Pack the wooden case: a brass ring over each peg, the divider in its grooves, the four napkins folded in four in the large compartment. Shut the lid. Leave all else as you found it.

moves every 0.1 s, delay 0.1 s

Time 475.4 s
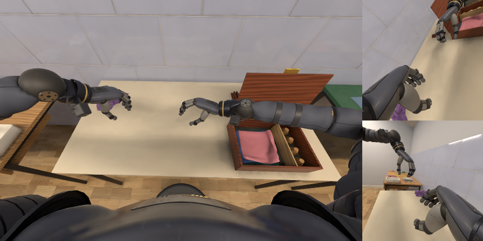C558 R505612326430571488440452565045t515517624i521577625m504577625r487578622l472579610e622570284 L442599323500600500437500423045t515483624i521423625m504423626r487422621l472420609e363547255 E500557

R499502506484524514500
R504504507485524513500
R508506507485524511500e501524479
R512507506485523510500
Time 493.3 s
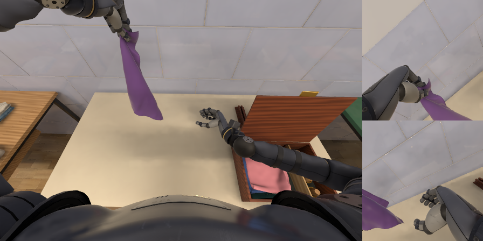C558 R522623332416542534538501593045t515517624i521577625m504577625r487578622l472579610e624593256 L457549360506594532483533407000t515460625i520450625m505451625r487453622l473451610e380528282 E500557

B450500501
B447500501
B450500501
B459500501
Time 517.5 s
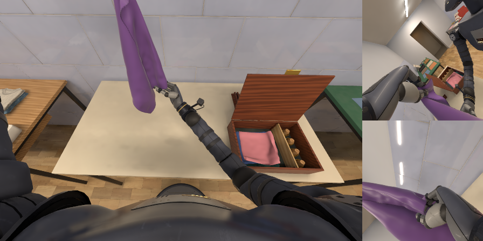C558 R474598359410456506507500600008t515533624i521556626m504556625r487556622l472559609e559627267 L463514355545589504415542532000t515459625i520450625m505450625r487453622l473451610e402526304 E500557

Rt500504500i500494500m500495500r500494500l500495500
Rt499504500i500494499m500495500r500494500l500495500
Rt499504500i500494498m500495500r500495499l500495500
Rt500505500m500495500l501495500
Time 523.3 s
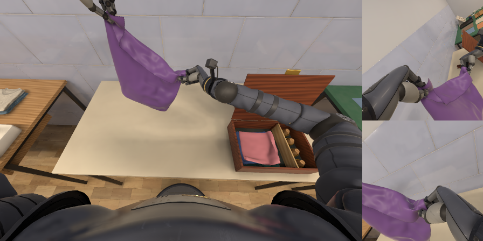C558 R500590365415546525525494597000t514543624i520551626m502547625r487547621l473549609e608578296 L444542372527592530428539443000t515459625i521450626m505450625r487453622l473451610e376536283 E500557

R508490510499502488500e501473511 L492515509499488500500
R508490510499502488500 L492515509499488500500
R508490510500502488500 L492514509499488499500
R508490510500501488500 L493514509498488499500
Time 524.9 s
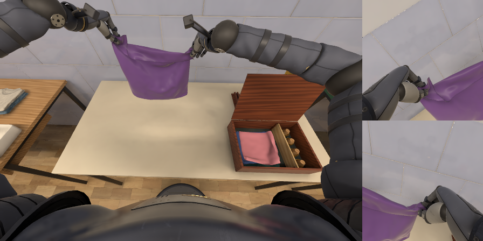C558 R511575385465588532515472595000t513543624i520551626m502546625r487547621l473549609e597546310 L435566388520592534488536408000t515459625i521450626m505450625r487453622l473451610e376538283 E500557

R503491511503499489500 L497513507498489497500
R502491511502499490500 L498511507499490497500
R502494508501500492500 L498508506499492497500
R502496505501500494500 L498505504499495498500
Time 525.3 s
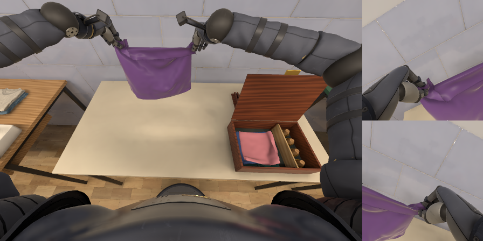C558 R513572390479592534509467594000t513543624i520551626m502546625r487547621l473549609e593542312 L434571391520592534504534406000t515459625i521450626m505450625r487453622l473451610e378540286 E500557

R502498502
L500500500500499500500
hold
L500500499
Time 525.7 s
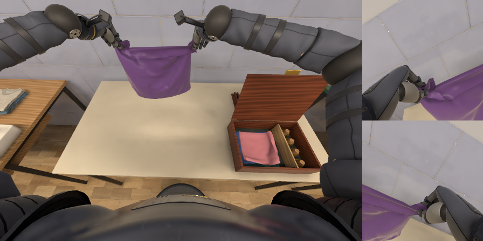C558 R513572391481592534508466594000t513543624i520551626m502546625r487547621l473549609e592542312 L434571391520592534506534406000t515459625i521450626m505450625r487453622l473451610e378540286 E500557

hold
hold
hold
hold
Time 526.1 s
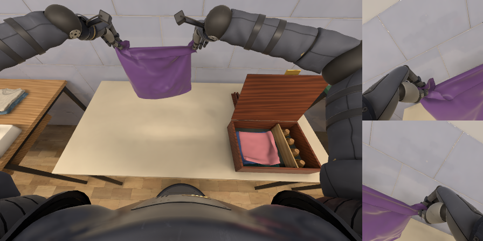C558 R513572391481592535508466594000t513543624i520551626m502546625r487547621l473549609e592542312 L434572391520592534506534406000t515459625i521450626m505450625r487453622l473451610e378540286 E500557

hold
hold
hold
hold
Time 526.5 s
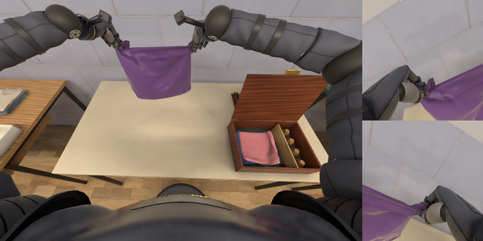C558 R513572391481592535508466594000t513543624i520551626m502546625r487547621l473549609e592542312 L434572391520592534506534406000t515459625i521450626m505450625r487453622l473451610e378540286 E500557

hold
hold
hold
hold
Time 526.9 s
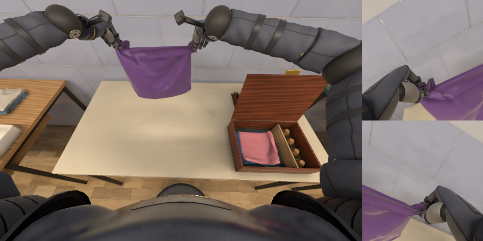C558 R513572391481592535508466594000t513543624i520551626m502546625r487547621l473549609e592542312 L434572391520592534506534406000t515459625i521450626m505450625r487453622l473451610e378540286 E500557

L500500500
hold
hold
hold
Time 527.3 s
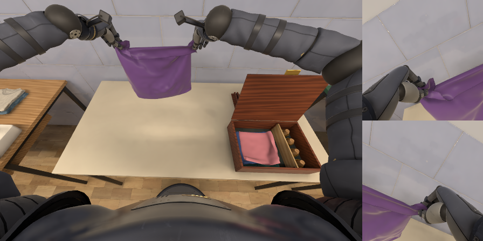C558 R513572391481592535508466594000t513543624i520551626m502546625r487547621l473549609e592542312 L434572391520592534506534406000t515459625i521450626m505450625r487453622l473451610e378540286 E500557

hold
hold
hold
hold
hold
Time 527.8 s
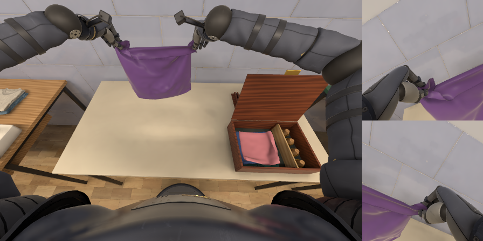C558 R513572391481592535508466594000t513543624i520551626m502546625r487547621l473549609e592542312 L434572391520592534506534406000t515459625i521450626m505450625r487453622l473451610e378540286 E500557

hold
hold
hold
R500502506501500500500 L500502505501500500500
R500506513503500500500 L500506513503499500500
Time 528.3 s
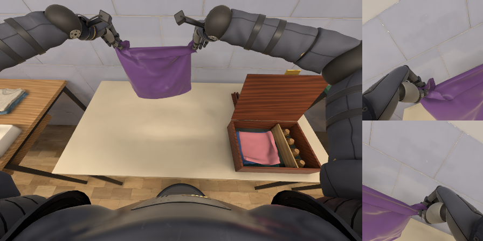C558 R513572391481592535508466594000t513543624i520551626m502546625r487547621l473549609e592542312 L434572392520592535506534406000t515459625i521450626m505450625r487453622l473451610e378540286 E500557

R500511522505501500500 L500511523505499500500
R501515530507502500500 L500514530506499500500
R501517533508502500500e487512506 L501517532507498500500e514510517
R501518530507501499500 L501518530508498500500
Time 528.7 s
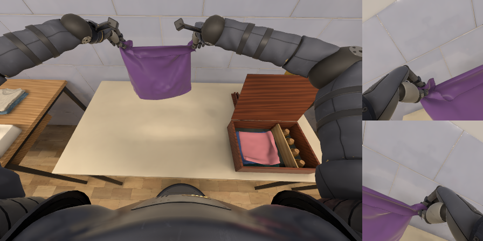C558 R514577402482589542510459591000t513543624i520551626m502546625r487547621l473549609e589546314 L434577402520589542507541409000t515459625i521450626m505450625r487453622l473451610e382544291 E500557

R501518522506501499500 L500519522506498501500
R500520512504501499500 L500520513504499501500
R500523502 L500522502
R500524494501500499500 L500524494500500501500
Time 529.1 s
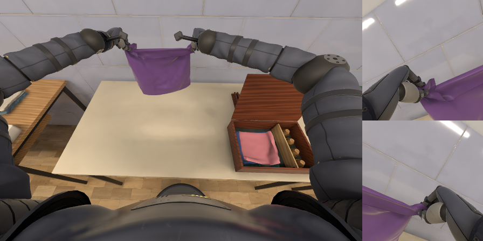C558 R513585410483586548510453587000t513543624i520551626m502546625r487547621l473549609e584551316 L434585411518586548508548412000t515459625i521450626m505450625r487453622l473451610e387549297 E500557

R500525489500500499500e504509498 L500525489499500502500
R500525486499500499500e504509498 L500525486499500502500
R500524483498500498500 L499524482499500501500
R500524480498499499500 L499523480498500501500e492507491
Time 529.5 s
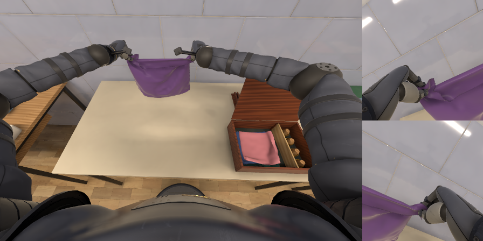C558 R513597405485587548509453588000t513543624i520551626m502546625r487547621l473549609e585556315 L434596406516587547507547412000t515459625i521450626m505450625r487453622l473451610e385555295 E500557

R500522477498499499500 L499522477498500501500
R500521475498500499500 L500522475498500501500
R500522475497500499500 L500522475498500501500
R500522475e508508495 L499521475497501501500
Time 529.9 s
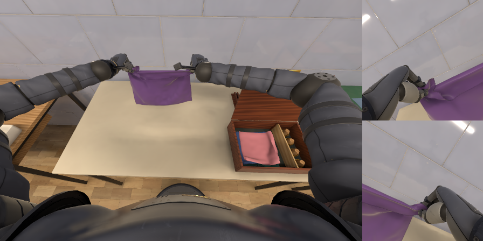C558 R513608394486589544508456590000t513543624i520551626m502546625r487547621l473549609e589563313 L434608394515588544506544410000t515459625i521450626m505450625r487453622l473451610e380561288 E500557

R500521475498499499500 L499521475497501501500
R500522475497499499500 L499522475498500501500
R500522475497500499500 L500522475498500501500
R500521474498500499500 L500522475498500501500
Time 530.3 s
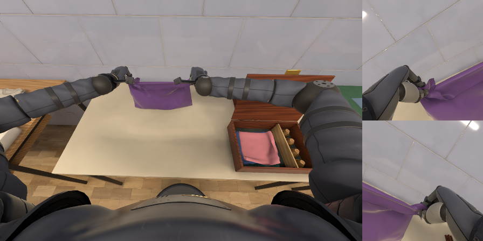C558 R513618383487590541507459591000t513543624i520551626m502546625r487547621l473549609e592568310 L434618383514590541505541409000t515459625i521450626m505450625r487453622l473451610e376564282 E500557

R500521474498500499500e504509495 L499521475498500501500e493504489
R500522475498500499500e504508496 L499521474497501501500
R500521475498499499500e504510495 L499522474
R500522474e503513494 L499522474
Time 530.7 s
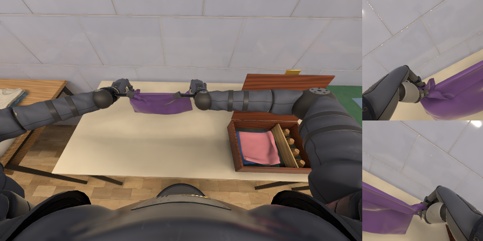C558 R513626373488591539506461592000t513543624i520551626m502546625r487547621l473549609e593571309 L434626373513591538504538408000t515459625i521450626m505450625r487453622l473451610e374566278 E500557

R500521474499500499500e501513495 L500521474499500501500
R499522474e500514495 L499521475
R499521474500500499500e500515494 L499521475500500501500
R500521474e500514494 L499522474500500502500
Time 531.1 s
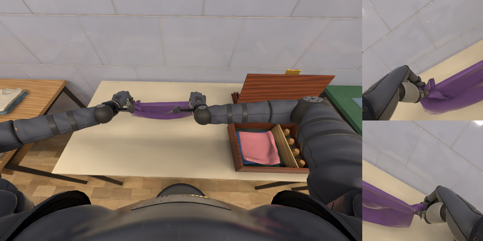C558 R513637360489592538506462592000t513543624i520551626m502546625r487547621l473549609e594578306 L434636360512592538504538407000t515459625i521450626m505450625r487453622l473451610e372570271 E500557

R499521474500500499500 L499522474
R500521474 L500521474
R500521474500500499500 L500521474500500501500
R500521474500500498500e497514494 L500521474
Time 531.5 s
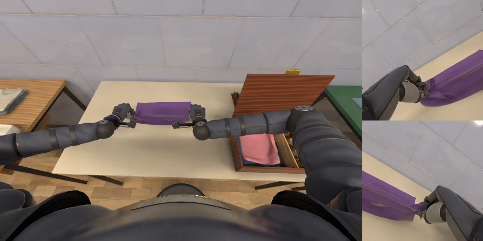C558 R513646348490592538505462592000t513543624i520551626m502546625r487547621l473549609e593586303 L434646349511592538503538407000t515459625i521450626m505450625r487453622l473451610e371574266 E500557

R499522474e496513495 L499521474500500501500
R500521474 L499522474500500502500
R500521474500500499500 L499521473
R500520473501500499500 L500520473501500501500
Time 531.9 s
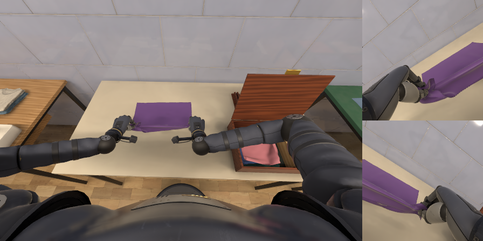C558 R513655337492592538505462592000t513543624i520551626m502546625r487547621l473549609e592593299 L434655337509592538502538408000t515459625i521450626m505450625r487453622l473451610e370577262 E500557

R500519472503500499500e494517491 L499519472503499500500e501508493
R500519471504500499500e492517491 L499519471504499500500
R499518471505500500500e492518488 L499518471504500500500
R499516470505501500500e492519487 L499517471505500500500
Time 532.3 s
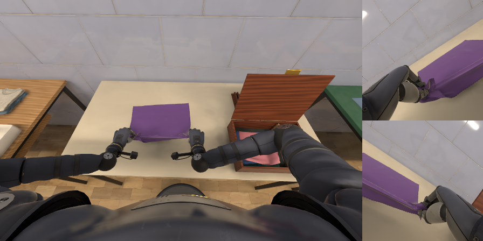C558 R513663326492590543504458590000t513543624i520551626m502546625r487547621l473549609e589598296 L433662326508590542503542409000t515459625i521450626m505450625r487453622l473451610e371580259 E500557

R500513470504501499500e493518487 L499514470505499500500
R500511470504500499500 L499511470504499501500
R500508470503500500500e499519479 L500507470503500501500
R500506471502500500500e504520473 L500506471502500500500
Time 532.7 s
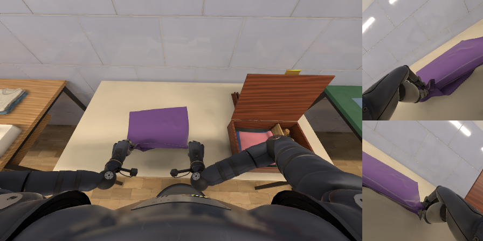C558 R512668311493587549505452587000t513543624i520551626m502546625r487547621l473549609e586609287 L433668312508587549503549413000t515459625i521450626m505450625r487453622l473451610e372585254 E500557

R501504478502500500500e505516476 L499504478
R501502486e503510484 L500502486501500500500
R500501494 L500501494
L499501499
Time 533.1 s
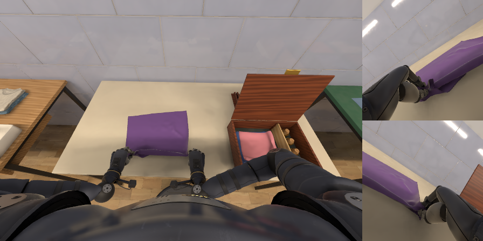C558 R512669304493586550505450586000t513543624i520551626m503546625r487547621l473549609e587614281 L433669305508586550503550414000t515459625i521450626m505450625r487453622l473451610e371586252 E500557

hold
hold
hold
Lt504470486
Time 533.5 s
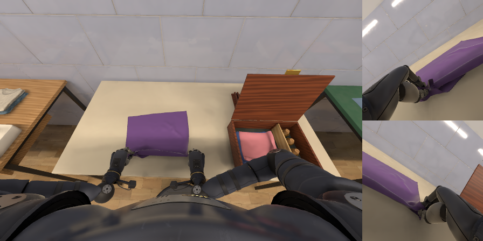C558 R512669304493586550505450587000t513543624i520551626m503546625r487547621l473549609e587614280 L433669305508586550503550414000t515459625i521450626m505450625r487453622l473451610e371586252 E500557

Rt504520492i499487495m502496498r500502501l499502500 Lt503477490i499513494m500504497r500498500l499498500
Rt502506498i500497498m502504500r500506501l499505500 Lt501491496i500503498m500499499r500494500l500497499
Rt502497500i501503499m501508500r500508500l500506500 L500500500t500502499i500493501m500495500r500492500l499494500
Rt501496500i501505499m500508500r500507500l500505500 Lt500503500i500496500m500495500
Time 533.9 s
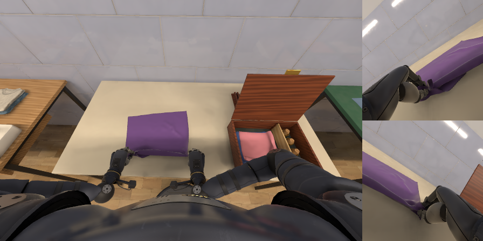C558 R512669304493586550505450587000t514541624i521552626m504551625r487552622l472553609e587614280 L433669305508586550503550413000t515459624i521447626m504448625r487448622l473448609e371586252 E500557

Rt502496500i500505499m500506500l500504500 Lt501504500i500497499l500494500
Rt501495500i500507499m500505500r500504500l500505500 Lt500505500i500497499m500496500r500496500l500494500
R500499499i500503500m500503500 Lt500503500
Rt500496500i500504500m500504500r500505500l500506500 L500499499t500504500i500496500m500496500r500495500l500495500
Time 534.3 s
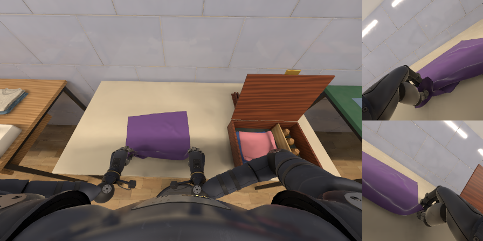C558 R512669304493586550505450586008t515536624i521559625m504558625r487558622l472559609e587614280 L433669305508586550503550414007t515464624i521443625m504442625r487442622l472440609e371586252 E500557

Ri500502501
R500500499 L500499499
hold
Rt500497500i500502500m500503500r500503500l500503500 Lt500503500i500497500m500497500r500497500l500497500
R500499499
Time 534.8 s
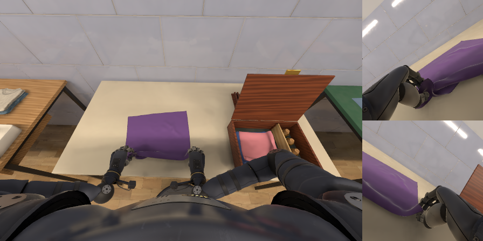C558 R512669304493586550505450586013t515533624i521561626m504561625r487562622l472564609e588614280 L433669305508586550503550413012t515466624i521440625m504440625r487439622l472437609e371586251 E500557

Ri500502500
hold
Rt500497500i500503500m500503500r500503500l500503500 Lt500503500i500497500m500497500r500497500l500497500
L500499499
R500499500
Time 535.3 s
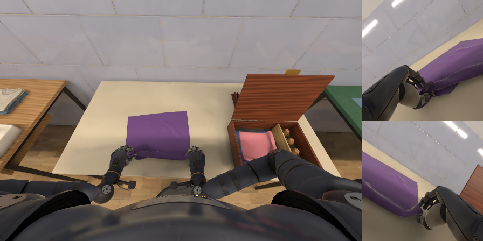C558 R512669304493586550505450586019t515530624i521564626m504564625r487565622l472567609e588614280 L433669305508586550503550413018t515470624i521437625m504436625r487436622l472434609e371586251 E500557

hold
Rt500497500i500503500m500503500r500503500l500503500 Lt500503500i500497500m500497500r500497500l500497500
R500500499
L501499499
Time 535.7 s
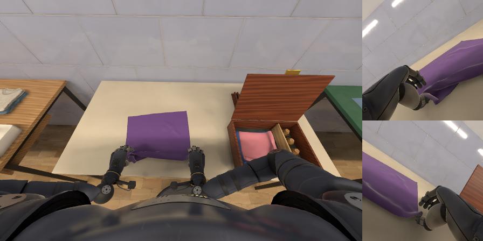C558 R512669304493586550505450586026t515527624i521567626m504568625r487568622l472570609e588614280 L433669304508586550503550414025t515473624i521433625m504433625r487432622l472430609e371586251 E500557

hold
Rt500496500i500503500m500503500r500503500l500503500 Lt500503500i500497500m500497500r500497500l500497500
R500499499 L499500499
R501499497t500496500i500504500m500503500r500503500l501503500 L499500498t500504500i500496500m500496500r500497500l500496500
